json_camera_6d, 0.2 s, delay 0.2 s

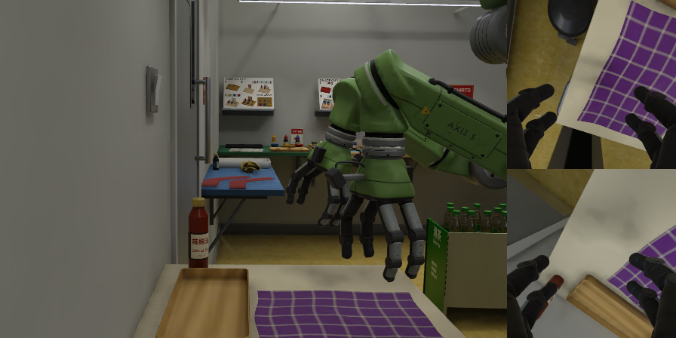R 124 85 1110, -32 92 23, 57 39 -73, 91, tips 18 -56 147, 18 51 147, -18 51 147, -18 -51 147. L 182 131 766, -1 99 12, -37 -12 92, 90, tips 18 56 147, 18 -51 147, -18 -51 147, -18 51 147. Base. Camera 372, 1 -99 -12
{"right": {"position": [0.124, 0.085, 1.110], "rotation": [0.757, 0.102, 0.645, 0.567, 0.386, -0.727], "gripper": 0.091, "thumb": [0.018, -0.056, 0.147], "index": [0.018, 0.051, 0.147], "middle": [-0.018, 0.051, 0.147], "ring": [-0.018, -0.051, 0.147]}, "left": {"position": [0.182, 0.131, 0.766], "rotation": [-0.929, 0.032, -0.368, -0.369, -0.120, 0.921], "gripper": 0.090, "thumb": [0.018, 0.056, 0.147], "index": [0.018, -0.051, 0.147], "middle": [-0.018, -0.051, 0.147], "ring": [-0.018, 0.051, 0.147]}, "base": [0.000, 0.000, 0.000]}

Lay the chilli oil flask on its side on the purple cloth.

{"right": {"position": [0.083, 0.099, 1.113], "rotation": [0.381, -0.088, 0.920, 0.741, 0.624, -0.247], "gripper": 0.063, "thumb": [0.018, -0.042, 0.147], "index": [0.018, 0.029, 0.145], "middle": [-0.018, 0.029, 0.145], "ring": [-0.018, -0.029, 0.145]}, "left": {"position": [0.206, 0.150, 0.778], "rotation": [-0.785, 0.065, -0.616, -0.619, -0.104, 0.779], "gripper": 0.065, "thumb": [0.018, 0.042, 0.147], "index": [0.018, -0.039, 0.147], "middle": [-0.018, -0.039, 0.147], "ring": [-0.018, 0.039, 0.147]}, "base": [0.000, 0.000, 0.000]}
